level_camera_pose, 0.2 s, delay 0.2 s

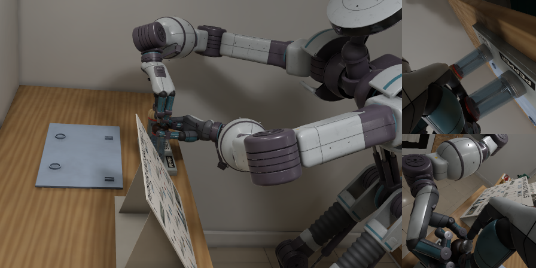R -44 632 1465, 0 100 1, 37 1 -93, 19, tips 21 31 153, 23 85 154, 9 55 93. L -43 673 1467, -95 0 -31, 31 -1 -95, 27, tips 22 -26 153, 22 -89 154, 8 -56 79. Base. Camera 809, 6 42 91, 99 -13 0
R489658616500600501537501407019t500500500i500500500m500500500 L489668617405500469531499405027t500500500i500500500m500500500 B500500500

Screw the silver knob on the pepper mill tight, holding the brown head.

R490658617500600501537501407019 L489669617405500469531499405012t504468491i505530492
